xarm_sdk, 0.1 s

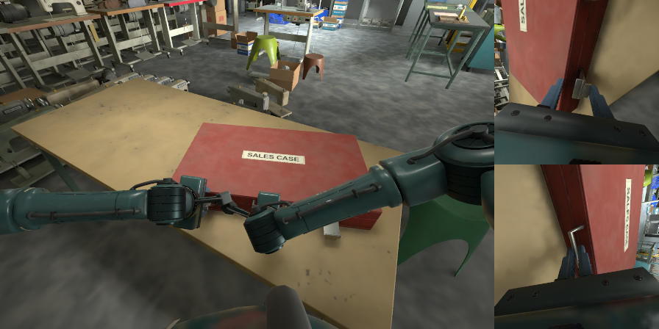R 472 7 68, 71 -1 -70, 70 -1 71, 8. L 467 177 85, 65 -2 -76, -76 2 -65, 49. Base. Head 8 42. Camera 112 11 551, 74 10 -67, 14 -99 0
right.set_servo_cartesian([471.9, 7.1, 67.8, 134.5, 0.0, 89.1])
right.set_gripper_position(60)
left.set_servo_cartesian([466.8, 176.7, 85.3, -139.7, -0.1, -91.8])
left.set_gripper_position(379)
base.move(0.0, 0.0, 0.0)
head.move(8.0, 41.9)

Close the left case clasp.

right.set_servo_cartesian([470.8, 7.9, 67.8, 134.7, 0.0, 89.2])
right.set_gripper_position(44)
left.set_servo_cartesian([467.0, 177.0, 85.4, -139.9, -0.1, -91.8])
base.move(0.0, 0.2, 0.0)
